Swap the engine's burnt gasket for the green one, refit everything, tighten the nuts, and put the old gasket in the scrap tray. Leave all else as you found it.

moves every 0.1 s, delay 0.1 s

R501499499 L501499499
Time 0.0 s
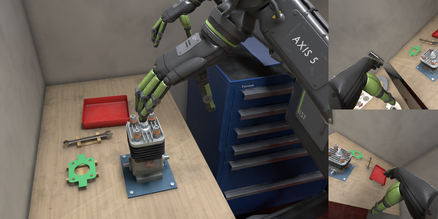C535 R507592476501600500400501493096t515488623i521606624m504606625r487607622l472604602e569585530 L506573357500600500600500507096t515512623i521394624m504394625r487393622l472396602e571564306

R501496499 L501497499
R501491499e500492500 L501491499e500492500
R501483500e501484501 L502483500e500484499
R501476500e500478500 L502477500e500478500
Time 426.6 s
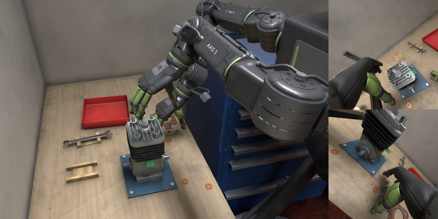C535 R502665452500600499409500458096t515488623i524604625m506607625r490540566l479539559e543584530 L494610409501600500597499525091t515512623i519395624m505419622r487409622l473403606e548564344

Lm501515472r502526453l504536452
Li499499500m501504489l501510463
Lm501502493r500500491l500500487
Lr500500497l501500498
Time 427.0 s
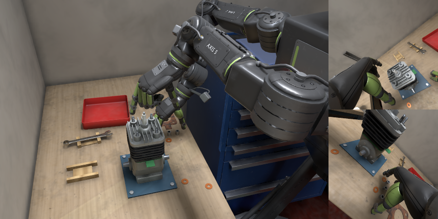C535 R502665452500600499409500458096t515488623i524604625m506607625r490540566l479539559e543584530 L494610409501600500597499525072t515512623i516394623m506456580r490460569l478461562e548564344

Lm500500496l501500498
Lr500500498l501500498
Rm500498501
Ri498502499m499485500 Ll500499499
Ri495502499m498453485
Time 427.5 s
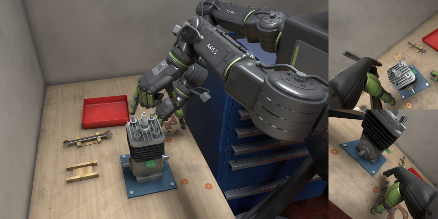C535 R502665452500600499409500458096t515488623i524604625m506606625r490540566l479539559e543584530 L494610409501600500597499525072t515512623i516394624m506457575r490460566l479462560e548564344

Ri493502499m499445465
Ri494502499m501456453
Rm502481463
hold
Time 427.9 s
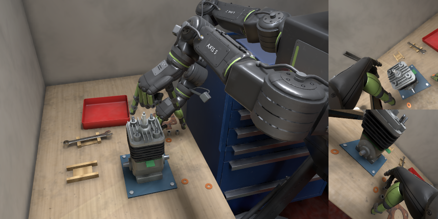C535 R502665452500600499409500458076t515488623i518605624m505555602r490540566l479539559e543584530 L494610409501600500597499525072t515512623i516394624m506456575r490460566l479461560e548564344

hold
hold
hold
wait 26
Rt500512502i500494502 L508500497500502500500t500494502i499506502
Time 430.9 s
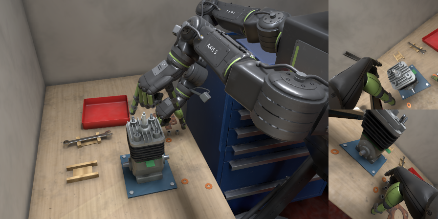C535 R502665452500600499409500458071t515488623i515605624m506544574r490540566l479539559e543584530 L494610409501600500597499525072t515512623i516394624m506456575r490460566l479461560e548564344

Rt500516500i500489502 L516501495500503500500t500489502i499512502
R501500499t500516497i500488501 L524503492500505500500t500489501
R501501499t500511492i500489498 L530505490500507500500t500489499i500511498
R501502499t500512484i499490492 L532506489500507500500t500491495i500509492
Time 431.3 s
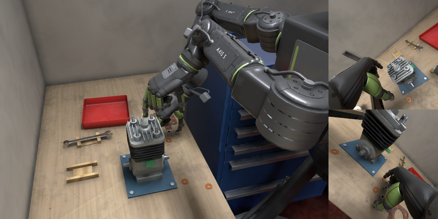C535 R502665452500600499409500458048t516505622i516593626m506544574r490540566l479539559e543584530 L501611407501600500598499519055t515501625i515406626m506456575r490460566l479461560e549564339

Rt500510486i500487483 L533505490500507500500t500490490i500511487
R501501500t501512490i501489484 L532505490500507500500t501488483i501511484
R501501500t501510496i502491490 L531507490500507500500t501490486i502511489e507502483
R502501499t500504499i501492497 L527513492500507499500t501489491i502510495e506504485
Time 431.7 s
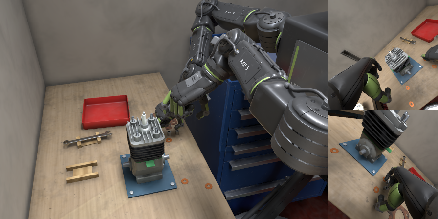C535 R502666452500600499409500458027t516518607i516577609m506544574r490540566l479539559e543585530 L515614402500600500600500509033t516487612i515421610m506456575r490460566l479461560e552566329

R502501499t500503500i500495500 L522519494500507499500t499498499i500500501m500500499
R501501500t500501500i500496500 L517525496500507499500t500491498i501507498m500500497r500500498l500500498
R500501500 L514529498500507500500t500497499i500503499m500500499r500500501l500501500
R501501499 L512530498500508500500m500500501r500500501
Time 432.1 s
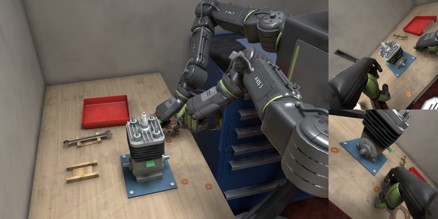C535 R502667452500600499409500458019t516523607i517571608m506544574r490540566l479539559e542585530 L524624400500600500600500498021t516479607i517429608m506456573r490460565l478461559e555570323

R501501499t500499499i500497499 L512530498500508500500t501499500l501500501
R501501500t500502499i501495498m500500498r500500498l500500499 L513530498500507500500i500503499m500500501
R501501500t500500499i500499500m499500500r500500499l500500501 L513530498500507500500t501493498i502509497m500500497r500500497l501499498e503515495
R501501500t500501500i499502500r500500501 L512531498500507500500t500499500i500499500m501500500r501500500l500499500
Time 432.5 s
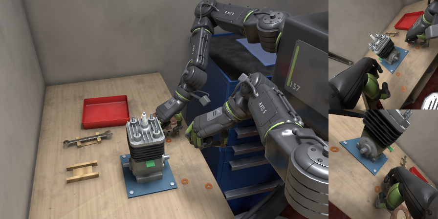C535 R502669452500600499409500458017t517524606i517567607m506544573r490540565l478539559e542585529 L529637400501600500599499486017t517476606i517432607m506456574r490460566l479461560e556579320

R501501500i499503501m500500501r500500501 L512530498500507500500t500501500m500500501l500500501
L509527499501506500500m500500502r500500501
R501501499 L506526499501504500500
R501501499 L503524498500502500500
